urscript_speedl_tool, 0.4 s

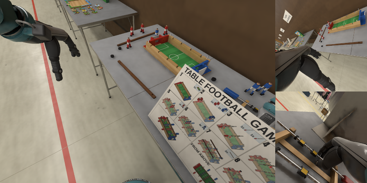R 470 538 193, 0 100 0, -82 0 -58, 16, tips 16 32 124, 21 60 125, 4 64 125. L -214 241 307, 0 100 -3, -8 -3 -100, 96, tips 15 12 123, 21 -106 124, 4 -106 125. Base. Camera 559, 0 77 63, 100 0 0

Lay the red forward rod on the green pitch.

speedl(in_tool([0.000, 0.000, 0.000, 0.00, 0.00, 0.00]), a=5) # right
rq_move(237) # right
set_thumb([0.000, 0.009, 0.002]) # right
set_index([0.000, -0.011, 0.002]) # right
set_middle([0.000, -0.019, 0.000]) # right
speedl(in_tool([0.000, 0.000, 0.000, 0.00, 0.00, 0.00]), a=5) # left
rq_move(0) # left
set_thumb([0.000, 0.000, 0.000]) # left
set_index([0.000, 0.000, 0.000]) # left
set_middle([0.000, 0.000, 0.000]) # left
set_base([0.000, 0.000, 0.000])
